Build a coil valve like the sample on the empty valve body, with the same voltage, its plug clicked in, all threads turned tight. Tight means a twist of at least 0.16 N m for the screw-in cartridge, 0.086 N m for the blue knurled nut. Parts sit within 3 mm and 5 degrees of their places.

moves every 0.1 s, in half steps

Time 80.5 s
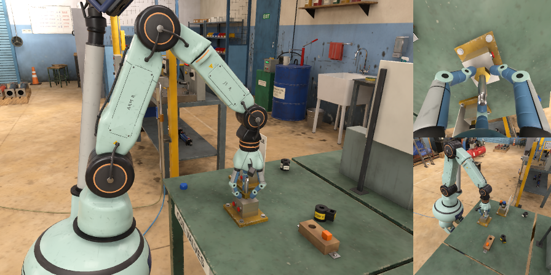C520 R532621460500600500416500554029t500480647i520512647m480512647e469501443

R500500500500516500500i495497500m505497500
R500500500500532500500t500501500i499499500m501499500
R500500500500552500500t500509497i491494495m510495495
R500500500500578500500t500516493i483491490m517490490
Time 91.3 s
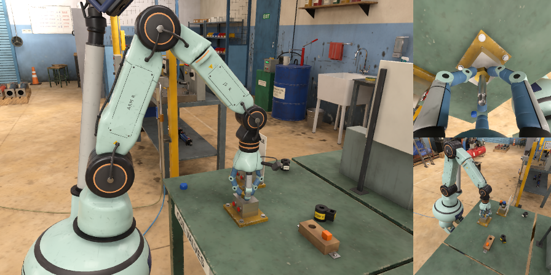C520 R531621460500600500413501451023t500481646i517510646m483510646e469501443

hold
hold
R500498500500502500500t500506498i493495497m508496497
R500498500500500500500t500499500i499500500m501500500
R500498500500480500500t500498500i502501500m498501500
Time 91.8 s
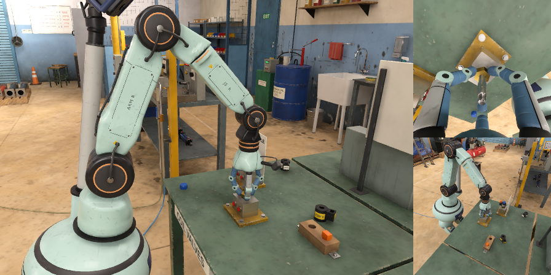C520 R531621460500600500413501450026t500479647i518511647m482510646e469501443

R500500500500452500500t500496500i503502500m497502500
R500500500500420500500t500494500i506503500m494503500
R500500500500396500500t500494500m495503500
R500500500500386500500
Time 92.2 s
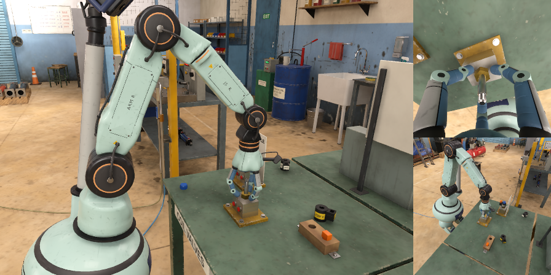C520 R531621460500600500461500408038t500473646i523513647m477513646e469501443

R500500500500384500500
R500500500500384500500
R500500500500386500500
R500498500500384500500
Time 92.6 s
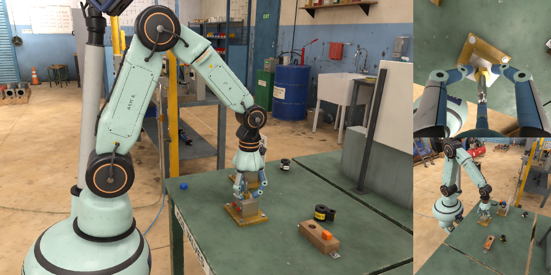C520 R531621460500600500546500411040t500472646i524514647m476514646e469501443

R500498500500384500500
R500500500500386500500
R500500500500384500500
R500500500500384500500
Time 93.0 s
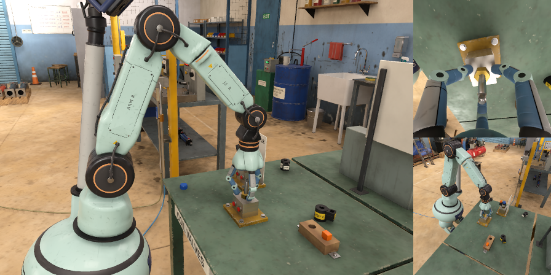C520 R531621460500600500598500479040t500472646i524514647m476514646e469501443

R500500500500384500500
R500500500500384500500
R500500500500386500500
R500500500500384500500
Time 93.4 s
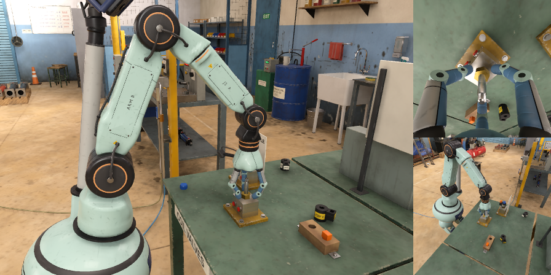C520 R531621461501600500585499552040t500472646i524514647m476514646e469501443

R500500500500384500500
R500500500500386500500
R500500500500384500500
R500500500500384500500
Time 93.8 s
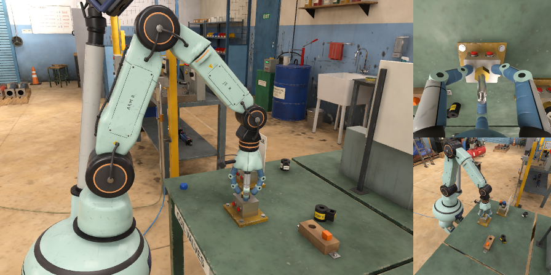C520 R531621460500600501504499600040t500472646i524514647m476514646e469501443

R500500500500384500500
R500500500500384500500
R500500500500390500500
R500500500499408498500
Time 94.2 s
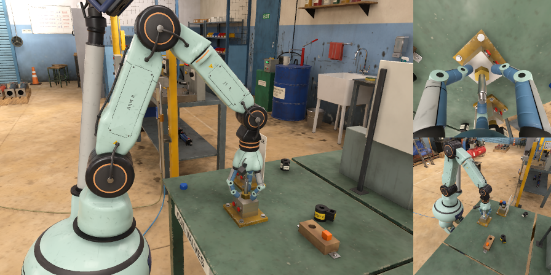C520 R531621460500600500428500569040t500472646i524514647m476514646e469501443

R500500500499434498500
R500500500500464500500
hold
hold
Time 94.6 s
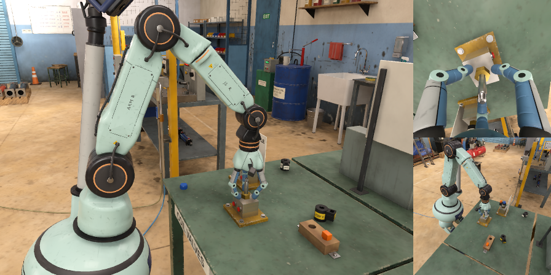C520 R531621460500600500414500551040t500472646i524514647m476514646e469501443

hold
R500500500500504500500t500511500i489494500m510495500
R500500500500506500500
R500500500500510500500t500511500m510494500
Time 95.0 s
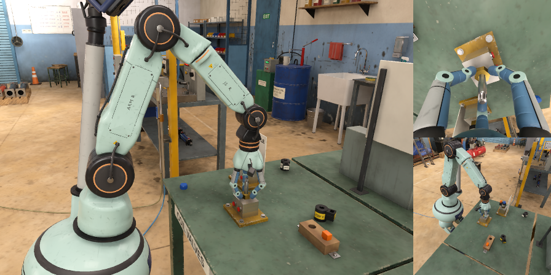C520 R531621460500600500416500554026t500480647i518510648m482511647e469501443

R500500500500516500500t500506497i491495495m507495496
R500500500500530500500t500515491i480488486m518489488
R500502500500550500500t500518489i475486482m522486484
R500500500500578500500i477486484m522487485
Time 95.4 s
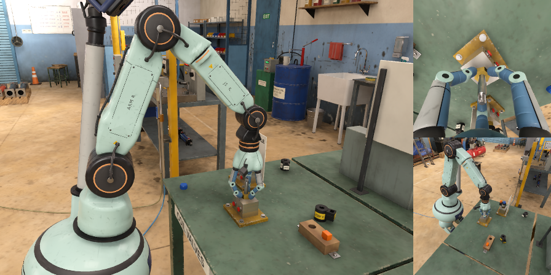C520 R531621460500600500436500577022t500481646i516510646m483509646e469501443

R500498500500600500500t500520489i474485482m524486483
R500498500500608500500t500523486i471482478m528485479
R500498500500610500500t500526484i468481475m531483476
R500498500500610500500
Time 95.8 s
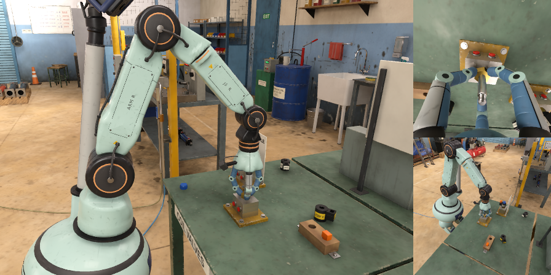C520 R531621460501600500512500599021t500481645i516510646m484509645e469501443

R500498500500610500500
R500496500501610502500t500525485
R500496500501610502500
R501498502500610500500
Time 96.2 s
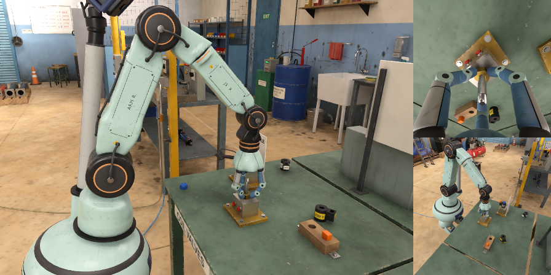C520 R531621460500600500582500558021t500481645i516510646m484509645e469501443

R501498502500610500500
R500496500500610500500
R500496500500610500500i469480475
R500498500500610500500
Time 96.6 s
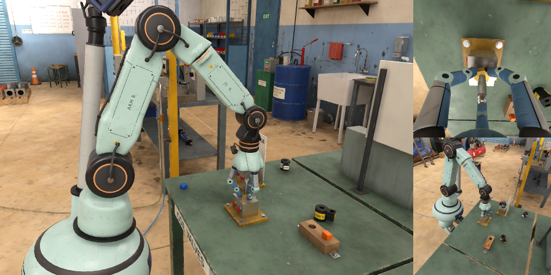C520 R531621460500600500598500479021t500481645i516510646m484509645e469501443

R500498500500608500500
R500496500500592500500
R500496500500572500500
R500498500500558500500
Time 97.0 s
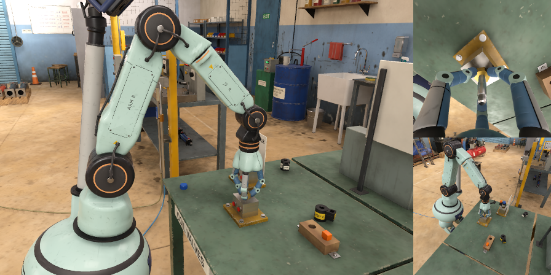C520 R531621460500600500566500425021t500481645i516510646m484509645e469501443

R500498500500548500500t500523487i472481478m529485479
R500496500500546500500t500517491i478484485m523489486
R500496500500546500500
R501498502500546500500t500519490i476484483m524487484
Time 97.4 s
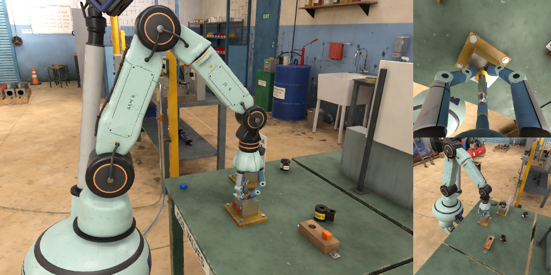C520 R531621460500600500535500406022t500481645i518508646m485511645e469501443

R501498502500546500500t500522487i472483479m526484481
R503498501500546500500t500525486i468482476m528481478
R503498501500546500500t500526485i466482474m528480477
R503496501500546500500i465483474
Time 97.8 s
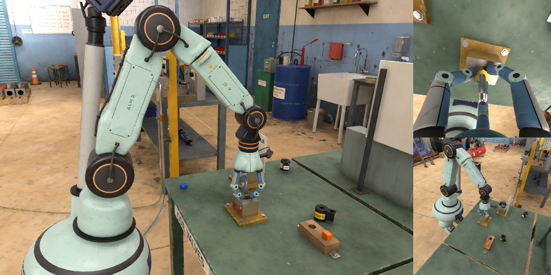C520 R531621460500600500502500400022t500481645i519507646m487512645e469501443

R503496501500544500500i465484474
R503496501500536500500i464485474m526478478
R504496500500524500500
R502500499500492500500i462487474m524476478
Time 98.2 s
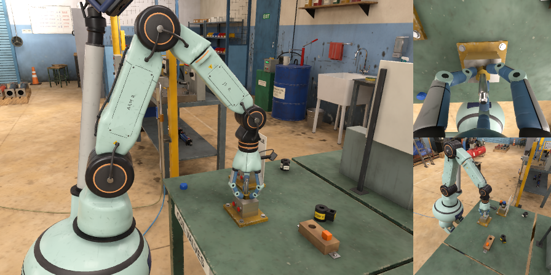C520 R531621461500600500482500402023t500481645i521505646m489513645e469501443

R502500499
Ri462488474m522475478
Ri462487473
hold
R502494499t500516492i474492486m515484488
R502482499t500503499i495498499m503497499
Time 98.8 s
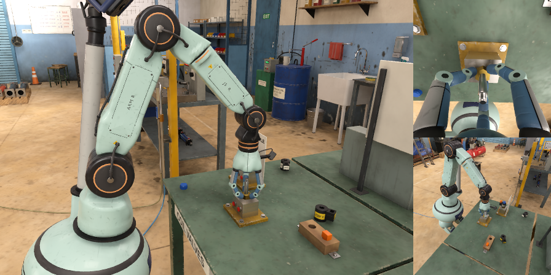C520 R531621460500600500488500401023t500480646i520506646m487512645e469501443

R503462501t500498500i501501500m499501500
R503432501t500497500i503502500m497502500
R504420500501496497500t500491500i509506500m491504500
R517416504502484495500t500479501i517512500m479509501
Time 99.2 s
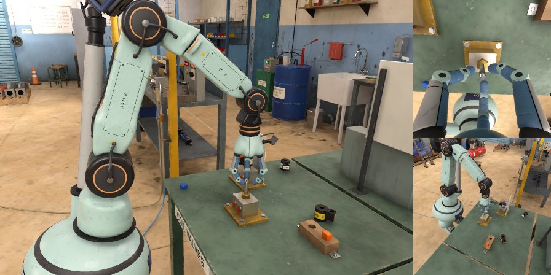C520 R532606461502600501491501400033t500475646i524509646m482515645e462499441

R539416513504472488500t500479501i517513500m478509501
R570428523506460476500i512511500m483507501
R594444533506450466500t500493500m491503501
R606458544504446458500
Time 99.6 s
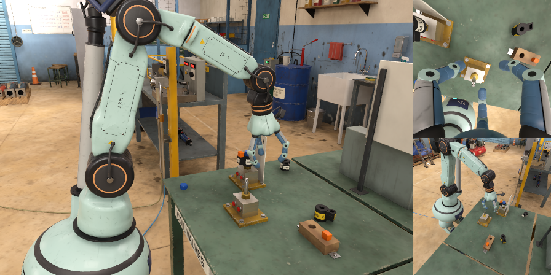C520 R549591467520598508523503403072t500456647i538522646m463522647e459498440

R607470552498444454500m498500500
R606480561494444455500
R600490574490442461500
R594498586484440470500
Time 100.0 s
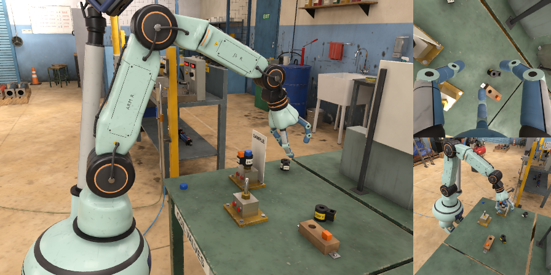C520 R572587481543589516561485422073t500455646i539522646m462522646e467501443

R581506598481442477500
R567514610479442484500
R550522616479440491500
R534530620482440496500
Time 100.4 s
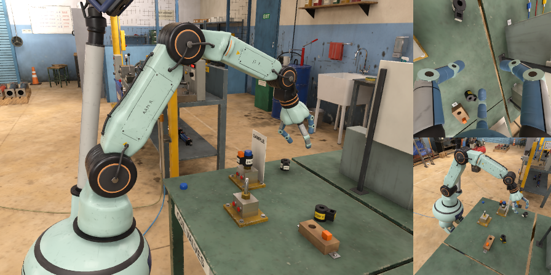C520 R585590504542588521586469459073t500455646i539522646m462522646e482510453

R523536624481440501500
R512544624482440504500
R501552617483442506500
R493564612486446503500
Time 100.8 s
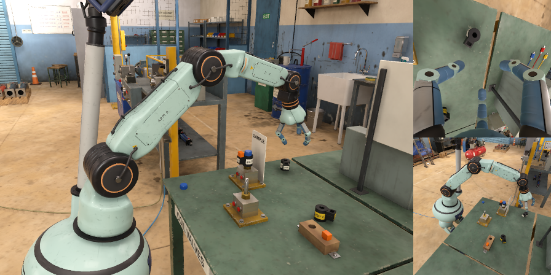C520 R587600531529593524595470504073t500455646i539522646m462522646e496526467

R490572598489450500500
R491576572492458496500
R493572545495468493500
R498552522498480494500
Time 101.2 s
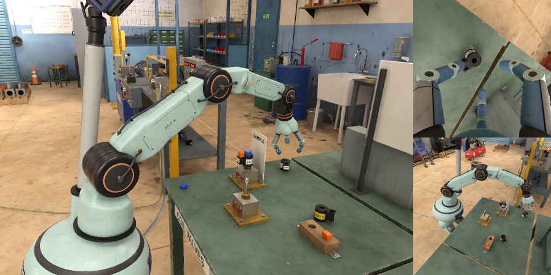C520 R585616545524594525589468532073t500455646i539522646m462522646e502539478

R498532507499488496500
hold
R500504500
hold
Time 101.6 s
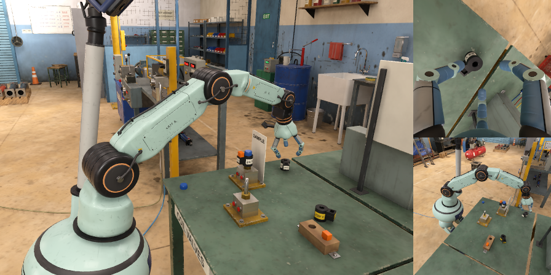C520 R585618545524593526588467536073t500455646i539522646m462522646e502541478

hold
hold
R496508500t500505500i496498500m504498500
R494520500500498500500
R494532502t500505500i496498500m504498500
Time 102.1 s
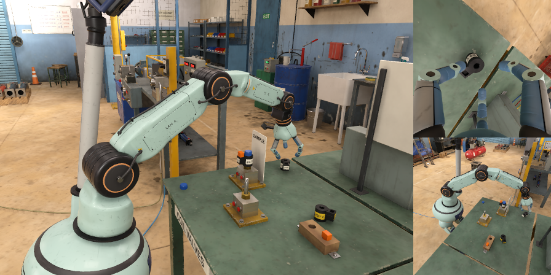C520 R585620545524593526587467536067t500459647i536521646m464521646e502541478

R496542501t500505500i496498500m504498500
R496546501i496498500m504497500
R498540501t500503499i495497499m505497499
R500532500t500510498i487492497m513492497
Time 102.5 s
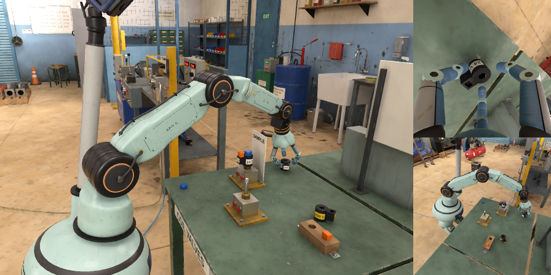C520 R584629546524593526587467536057t500464646i532519646m468518646e503544480

R500524500t500503500i497498500m503498500
R500512500t500498501i502501501m498501501
hold
R500500500
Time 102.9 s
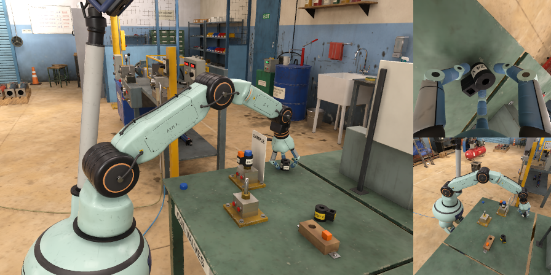C520 R584633546524593526587467536053t500465646i529517646m471517646e504545480

Rt500499500
Rm499501500
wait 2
Rt500512500i490494500m510494500
hold
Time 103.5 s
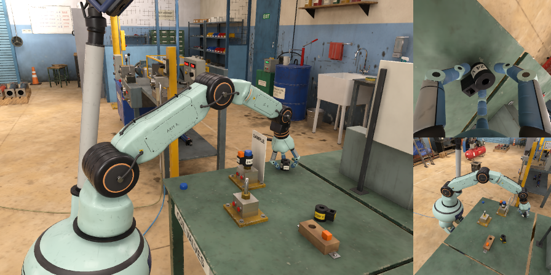C520 R584633546524593526587467536046t500470647i527515647m473516647e504545480

Rt500512500i490494500m510494500
Rt500503499i495497499m505497499
Rt500506497i491495496m509495496
Rt500510495i486492493m514492493
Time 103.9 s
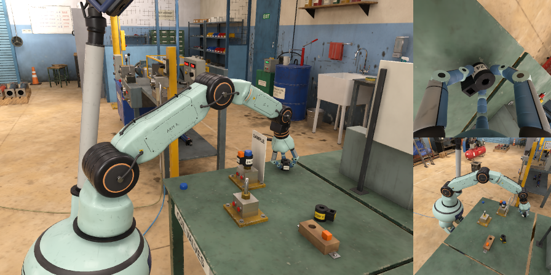C520 R584633546524593526587467536036t500474647i522513647m478513647e504545480

R500494500t500511495i486492493
R500480500
R501456497m514492493
R502430493500504500500t500511496
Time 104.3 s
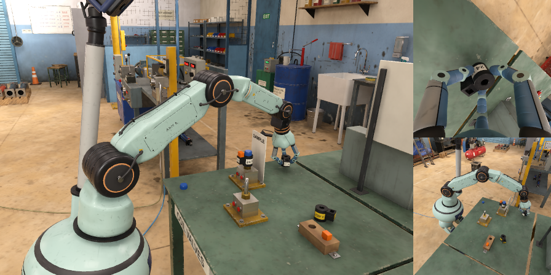C520 R584626545524593526587467536034t500475646i521512646m478512646e503543479

R504412475499512503500t500512496i486493494m515492493
R509404445500520504500t500512495
R512410419498526505500
R511424400498528505500
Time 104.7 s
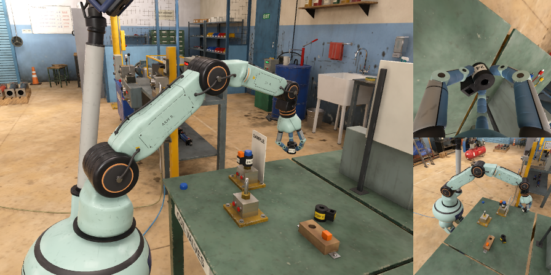C520 R586607532525594522593470522034t500475646i521512646m478512646e500533473

R508436390498530505500
R501446384498532505500
R490454382497534503500
R479460382497534503500
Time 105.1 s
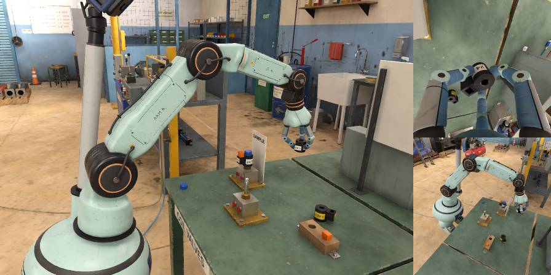C520 R585596506527595515596473499034t500475646i521512646m478512646e494520461

R463466384497534503500
R449472387497534503500
R433478395497534503500
R417484405496534501500
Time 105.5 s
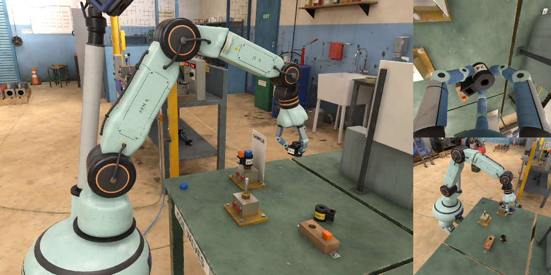C520 R573590482529596506593474474034t500475646i521512646m478512646e480507449

R405490418496532501500
R397496430498532501500
R389502437498532501500
R382510446498530501500
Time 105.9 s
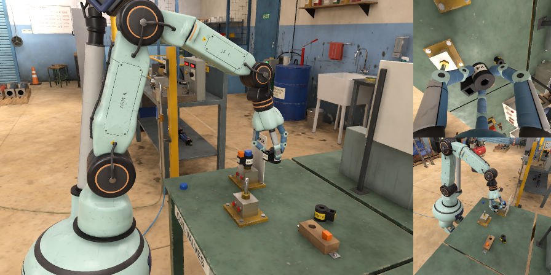C520 R553590468530595500585473456034t500475646i521512646m478512646e459498441

R390520458497526499500
R405528467497522499500
R434532478498516501500
R467530491499508503500
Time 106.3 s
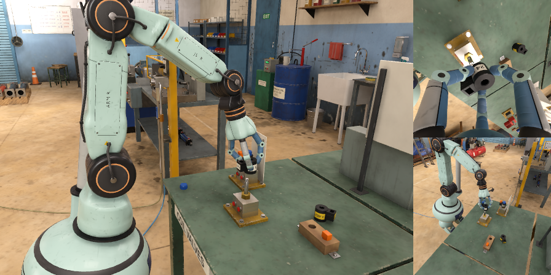C520 R533596461531595494576471442034t500475646i521512646m478512646e444495434

R489522498499504503500
hold
hold
hold
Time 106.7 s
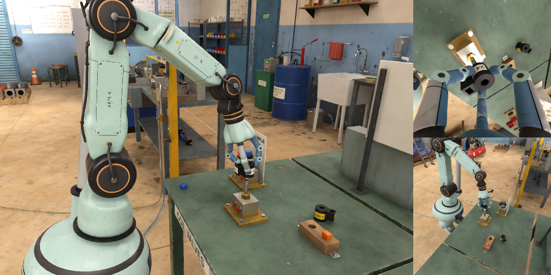C520 R532598460530595493576472441034t500475646i521512646m478512646e445495435

R500500500i487492494
hold
hold
hold
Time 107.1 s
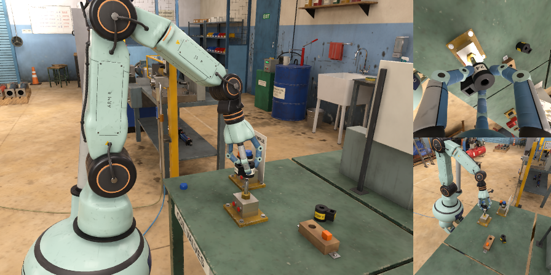C520 R532599460530595493576472441034t500475646i522511646m478512646e445495435

R498504501498498501500
R496510501496496501500
R496516501496496501500
R498518501496498501500
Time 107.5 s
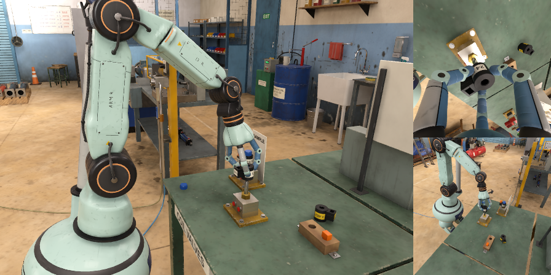C520 R531601460529595491577471444034t500475646i522511646m478512646e446495435

R500518500
R501520502
R498530501
R498538501
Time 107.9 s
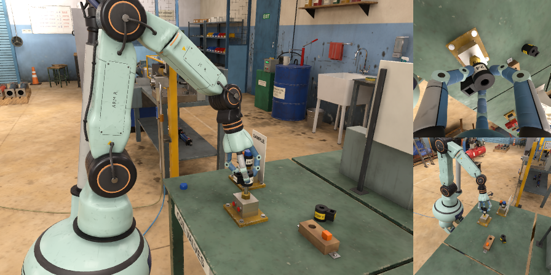C520 R531607461529595491577471444034t500475646i522511646m478512646e450496437

R500538500m514491492
R500532500
R500524500
R498516501
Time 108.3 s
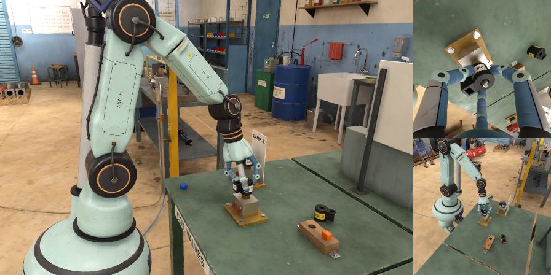C520 R531614461529595491577471444034t500475646i521511646m478512646e454497439

R500508500
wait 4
Rt500506498i494496498m508496497
R500498500t500501500i499500500m501500500
R500486500t500498500i502501500m498501500
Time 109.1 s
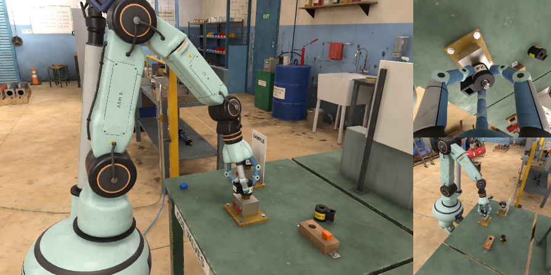C520 R531614461529595491577471444035t500474646i522512646m477512646e455497439

R500472500t500496500i503502500m497502500
R500448500498494501500
R495432504498482501500
R475430520496450500500t500499500i502501500m499501500
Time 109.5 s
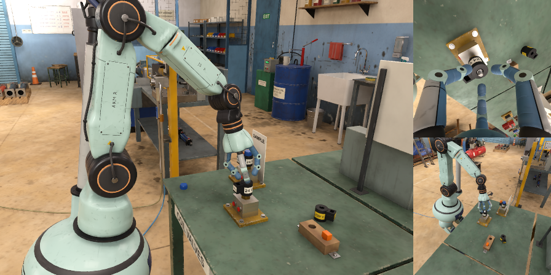C520 R531604461530595492581470449042t500470646i524514646m474514646e448495436

R452444537493420498500t500499500i502502500
R435464548495402491500t500499500m499501500
R428482553496394484500t500499500
R427496555492392479500i501500501m499501501
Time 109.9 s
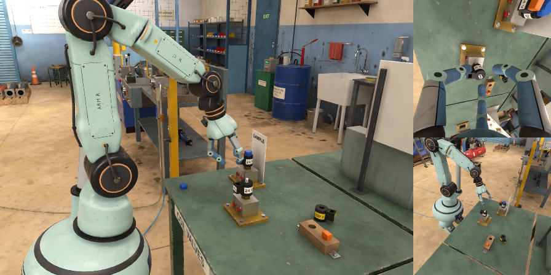C520 R518595471536593510592463513045t500469646i526515646m473515646e431495426

R427506555489392476500
R429514556483392477500
R432520553477394479500
R433524555471392479500
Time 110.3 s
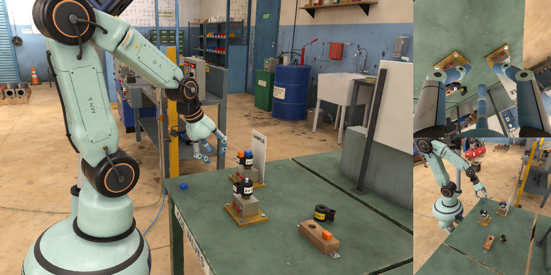C520 R503597483536589527546457578046t500469646i527515647m473516647e426496416

R435530554469394480500
R437538554465396485500
R438546551460396491500
R444556549459396494500
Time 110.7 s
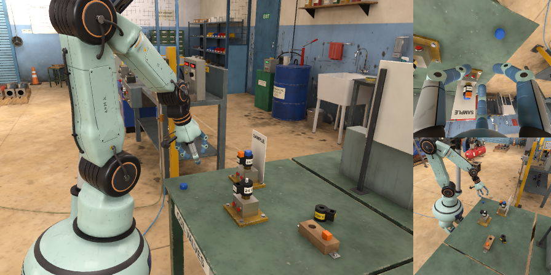C520 R491604493527592528479477595046t500469646i527515647m473516647e438496418

R450562544463398497500
R461570534471406498500
R472572523482418496500
R485556510492442496500
